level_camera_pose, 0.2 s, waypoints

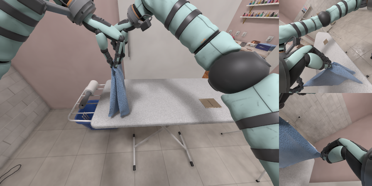R -80 113 412, -13 97 21, -97 -17 18, 0, tips 15 40 102, 19 50 105, 6 37 103. L -70 112 265, 0 100 0, -98 0 -18, 0, tips 12 -32 106, 19 -40 105, 4 -40 106. Camera 1246, 1 64 77, 100 -2 0
R480528353487597521403483518000t500500500i500500500m500500500 L482528316500600500402500482000t500500500i500500500m500500500

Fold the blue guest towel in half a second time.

Rt501518491i498486494m499495497 Lt504468484i496519489m500510494
